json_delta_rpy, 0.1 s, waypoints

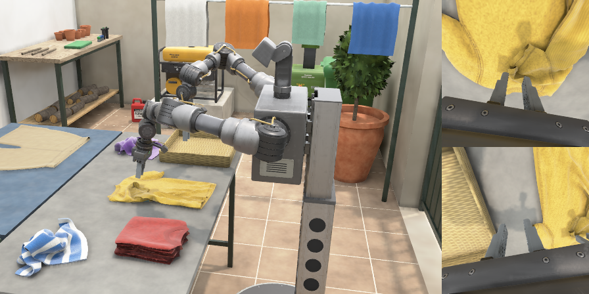R 476 -250 174, -1 9 -100, -1 100 9, 30. L 627 -38 75, 20 3 -98, -1 100 3, 26. Base. Camera -21 1690 923, 16 -92 -37, -98 -18 1

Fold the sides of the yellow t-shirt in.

{"right": {"position": {"x": 26.5, "y": -3.3, "z": -1.5}, "rotation": {"roll": 1.3, "pitch": -0.2, "yaw": -0.1}}, "left": {"position": {"x": -7.0, "y": 1.9, "z": 14.8}, "rotation": {"roll": -2.8, "pitch": 2.5, "yaw": -0.3}}, "base": {"forward": -0.2, "left": 0.0, "turn_left": 0.0}}
